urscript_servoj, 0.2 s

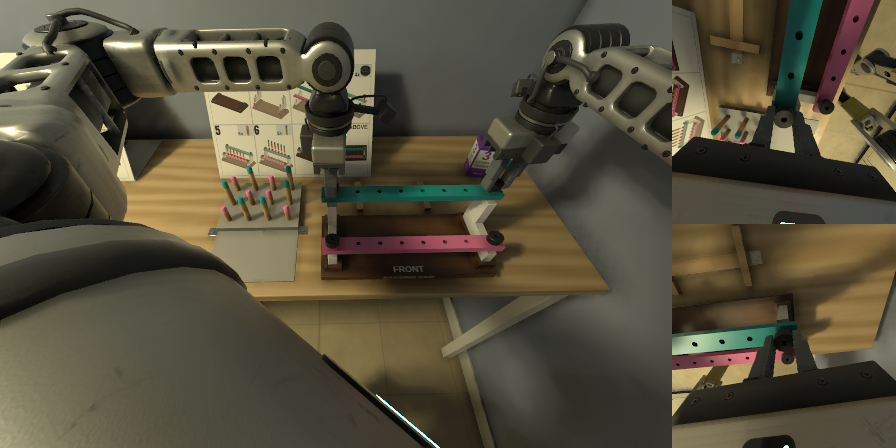R joints 88 -6 -87 39 -94 90 0, 563 16 161, 0 0 -100, 71 -71 0, 25. L joints 81 66 -82 121 87 -92 0, 371 260 159, 0 0 -100, -82 -58 0, 25. Torso joints 466. Base. Head 37 53. Camera 99 45 491, 49 37 -79, 60 -80 0
servoj([1.5320, -0.1037, -1.5201, 0.6751, -1.6402, 1.5775, -0.0062]) # right
rq_move(197) # right
servoj([1.4171, 1.1444, -1.4353, 2.1118, 1.5149, -1.5974, 0.0086]) # left
rq_move(197) # left
set_torso([0.466])
set_base([0.000, 0.000, 0.0000])
set_head([0.6452, 0.9183])

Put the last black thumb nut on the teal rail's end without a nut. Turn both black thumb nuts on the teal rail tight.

servoj([1.5229, -0.0940, -1.5182, 0.6984, -1.6496, 1.5665, 0.4870]) # right
rq_move(255) # right
servoj([1.4198, 1.1432, -1.4496, 2.1167, 1.5021, -1.5857, -0.4647]) # left
rq_move(255) # left
set_torso([0.468])
